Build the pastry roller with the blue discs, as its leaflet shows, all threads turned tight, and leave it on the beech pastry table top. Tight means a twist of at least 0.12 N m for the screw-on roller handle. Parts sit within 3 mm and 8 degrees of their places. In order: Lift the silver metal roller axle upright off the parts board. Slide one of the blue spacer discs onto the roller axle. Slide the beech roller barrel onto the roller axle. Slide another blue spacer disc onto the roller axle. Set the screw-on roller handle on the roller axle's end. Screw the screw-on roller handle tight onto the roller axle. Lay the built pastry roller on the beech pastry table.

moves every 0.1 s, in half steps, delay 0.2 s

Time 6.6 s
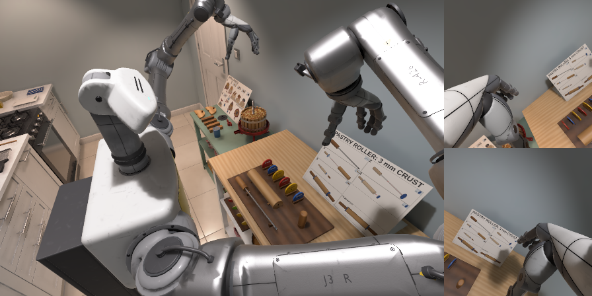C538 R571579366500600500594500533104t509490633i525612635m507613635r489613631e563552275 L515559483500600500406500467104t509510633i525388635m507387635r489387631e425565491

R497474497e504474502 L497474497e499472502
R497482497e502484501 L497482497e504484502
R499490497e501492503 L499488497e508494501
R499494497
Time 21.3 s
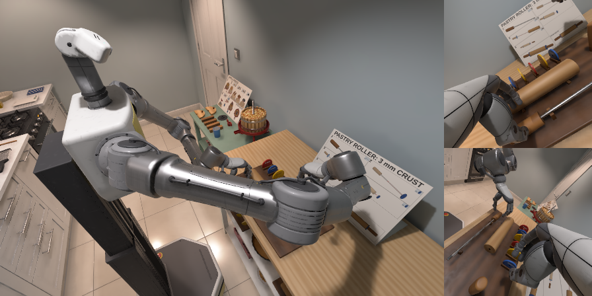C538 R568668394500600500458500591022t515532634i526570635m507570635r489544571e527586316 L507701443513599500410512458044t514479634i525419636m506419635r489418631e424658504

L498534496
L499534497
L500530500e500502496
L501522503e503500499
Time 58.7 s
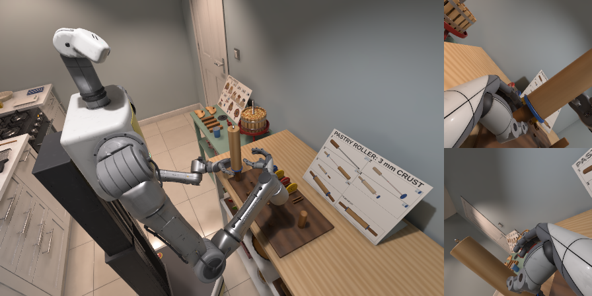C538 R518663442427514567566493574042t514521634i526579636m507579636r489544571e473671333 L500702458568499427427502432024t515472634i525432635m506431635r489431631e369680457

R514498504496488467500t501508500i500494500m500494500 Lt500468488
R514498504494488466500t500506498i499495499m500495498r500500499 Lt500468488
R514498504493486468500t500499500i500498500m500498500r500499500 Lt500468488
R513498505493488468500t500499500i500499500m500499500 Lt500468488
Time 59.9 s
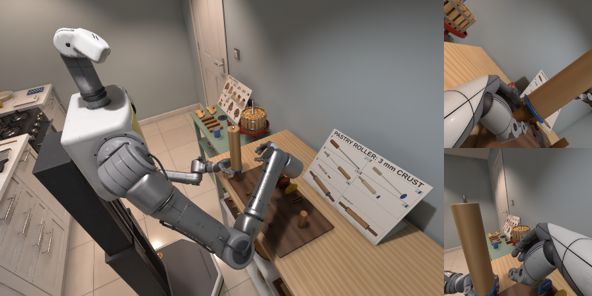C538 R527666445448576539531475592022t515532634i526570636m507570635r489543571e495658336 L500702458568499427427502432024t515472634i525432635m506431635r489431631e369680457

R497502521482492468500 Lt499468489
R495504525483490469500 Lt499468489
R495506525485488470500 Lt499468489
R496508523487486471500 Lt499468489
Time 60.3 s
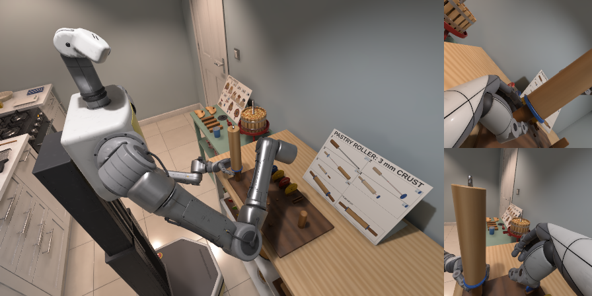C538 R527667449463589526521480596022t515532634i526570636m507570635r489543571e500654340 L500702458568499427427502432024t515472634i525432635m506431635r489431631e369680457

R496510523487484471500 Lt499468488
R497512521489482471500 Lt499468488
R501514519491480472500 Lt499468489
R503514515496480472500 Lt499468489
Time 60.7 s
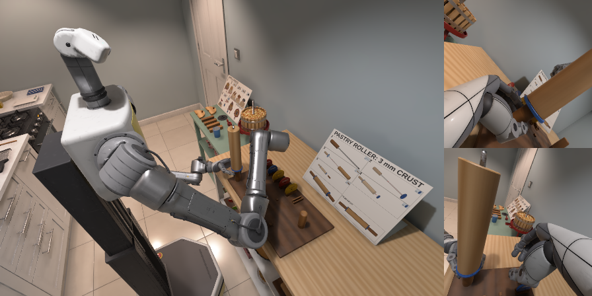C538 R528670454483598513504488599022t515532634i526570636m507570635r489543571e505650345 L500702458568499427427502432024t515472634i525432635m506431635r489431631e369680457

R504514514497478473500 Lt499468489
R507516511498476471500 Lt499468488
R510516511500476472500 Lt499468488r500505499
R512518507501478470500 Lt499468489
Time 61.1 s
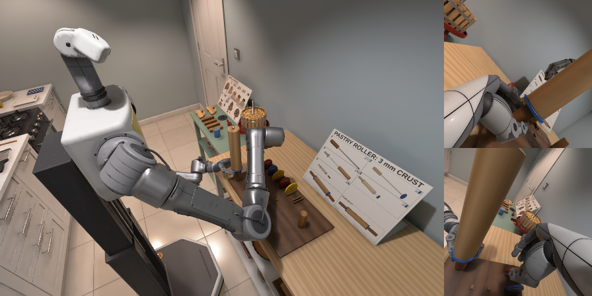C538 R530673456499600509488491599022t515532634i526570636m507570635r489543571e508647348 L500702458568499427427502432024t515472634i525432635m506431635r489431631e369680457

R510518506501478470500e498502503 Lt499468489
R510520506503478472500e496504502 Lt498468489r500506498
R510522506503480472500e498502499 Lt498468488
R515526506503484472500 Lt498468488
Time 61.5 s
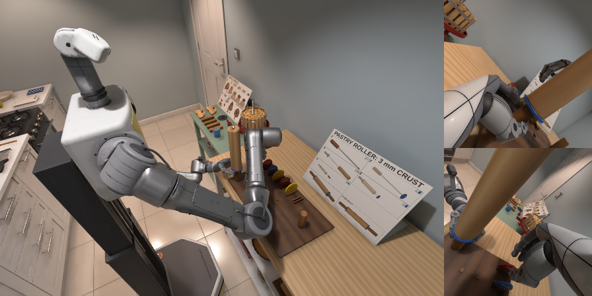C538 R534678458518598511469494595022t515532634i526570636m507570635r489543571e508647349 L500702458568499427427502432024t515472634i525432635m506431635r489431632e369680457

R518530506503486476500 Lt498468489
R518536506503490483500 Lt498468489
R518544506502494489500 Lt498468489
R517546507 Lt498468488
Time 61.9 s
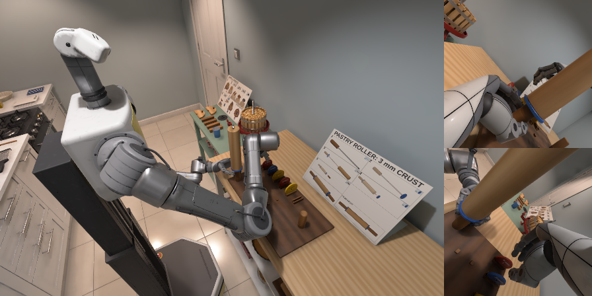C538 R538684460533593516459499591022t515532634i526570636m507570635r489543571e507648348 L500702458568499427427503432024t515472634i525432635m506431635r489432632e369680457

R518546508 Lt498468488
R514538508 Lt498468489
R509528505 Lt498468489
R503516502 Lt498468489
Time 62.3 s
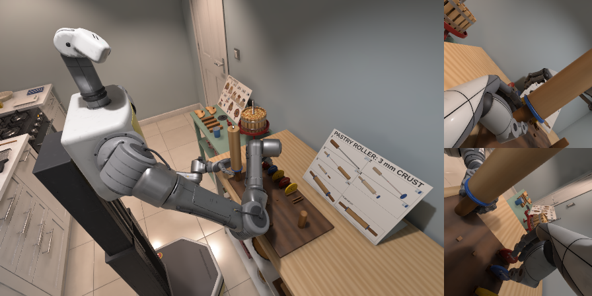C538 R542694461535592516458500591022t515532634i526570636m507570635r489543571e506649351 L500702458568499427427502432024t515472634i525432635m506431635r489432632e369680457

Lt498468489i498518494
R500498500 Lt498468489
Lt498468488
Lt497468488
Lt497468488
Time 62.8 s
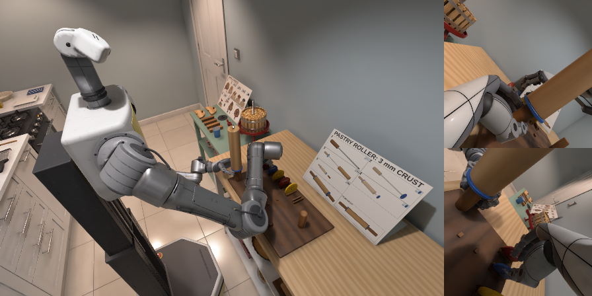C538 R543696462535592516458500591022t515532634i526570636m507570635r489543571e506649352 L500702458568499427427502432025t515472634i525432635m506431635r489432632e369680457

Lt497468488
Lt497468488
Lt497468488
R498498499 Lt497468488i498518493
Lt497468488
Lt497468488
R500500500 Lt497468489
R502508501 Lt497468489
R505518503 Lt497468489
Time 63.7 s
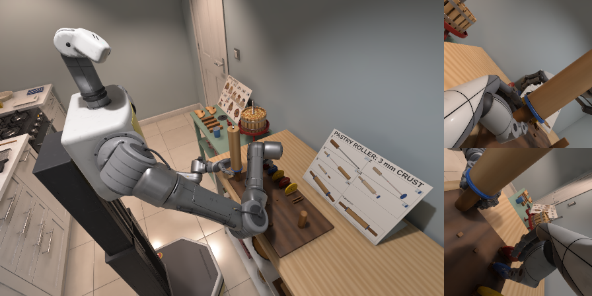C538 R543696462535592516458500591022t515532634i526570636m507570635r489543571e506649352 L500702458568499427427502432024t515472634i526432635m506431635r489432632e369680457

R510526503 Lt497468489
R511528504 Lt497468489
R509526505 Lt497467489
R505518503 Lt497467489
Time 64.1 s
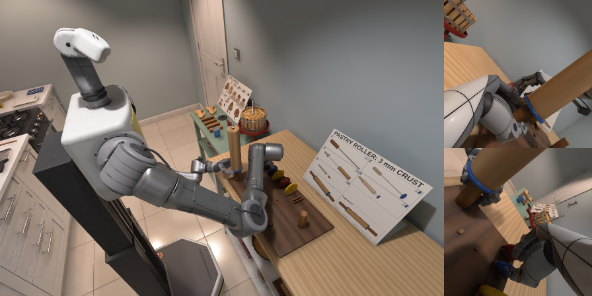C538 R545701462535592516458500591022t515532634i526570636m507570635r489543571e505650354 L500702458568499427427502432024t515472634i526432635m506431635r489432632e369680457

R502508501 Lt497467488
R498502499 Lt497467488
Lt497467488
Rt500503500i500497500m500498500 Lt497467488
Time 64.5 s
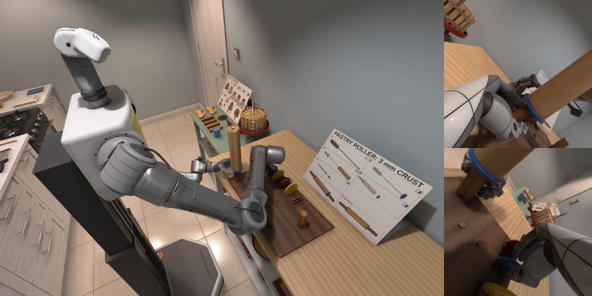C538 R546704463535592516458500591022t515532634i526570636m507570635r489543571e505650355 L500702458568499427427502432025t515472634i526432635m506431635r489432631e368680457

Rt501506500i500494500m500495500 Lt497467488
Ri500494500m500495500 Lt497467488
Rt501505500i500494500m500495500 Lt497467488
Rt501505500i500494500m500495500 Lt497467488
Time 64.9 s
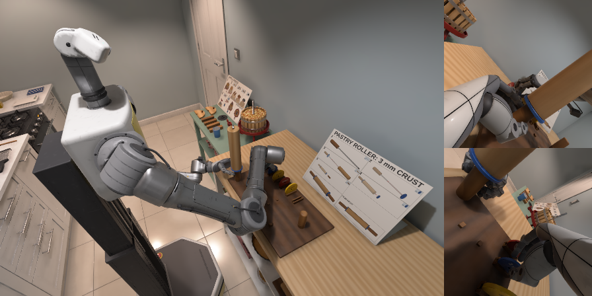C538 R546704463535592516458500591015t516535634i526566636m507567635r489543571e505650355 L500702458568499427427502432025t515472634i526432635m506431635r489432631e368680457

Ri500494500m500495500 Lt497467488
Rt501505500i500493500m500495500 Lt497467488
Rt500500499i499498500m500495500 Lt497467488
Rt500502500i499497499m500499500 Lt496467488
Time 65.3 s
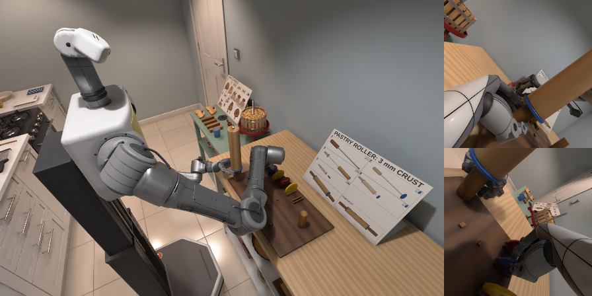C538 R546704463535592516458500591004t517540635i526560636m507561636r489543571e505650355 L500702458568499427427502432025t515472634i526432635m506431635r489432631e369680457

Rt501509497i498494497m500497498r500500499 Lt496467488
Rt502517495i498491497m499495497r500500497 Lt496467488m500510496
Rt502522492i498489496m499492496 Lt496467488
Rt502520492m499492496r500500497 Lt496467488
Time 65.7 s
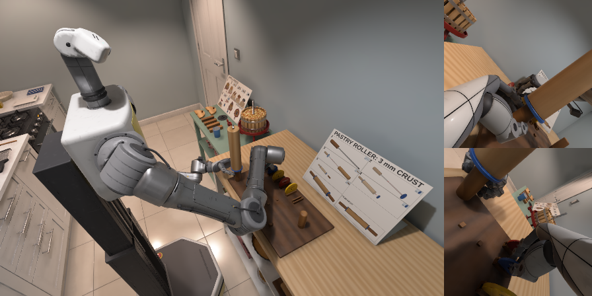C538 R546704463535592516458500591002t517540635i526558636m507559635r489543571e505650355 L500702458568499427427502432025t515472634i526432635m506431635r489432631e369680457

Rt502520493i497488496r500500497 Lt496467488
Rt502519493r500500497 Lt496467488
Rt502519493r500500497 Lt496467488
Rt502520493i497488495r500501497 Lt496467488
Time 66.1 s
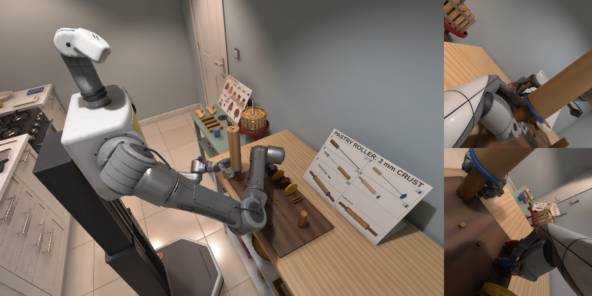C538 R546704463535592516458500591001t517541635i526558637m506559635r489544567e505650355 L500702458568499427427502432025t515472634i526432635m506431635r489432631e368680457

Rt502520493r500501497 Lt496467488
R498492499t502520492r500501497 Lt496467488
R498482499t502520492 Lt496467488
R498468499t502520492r500501498 Lt496467488
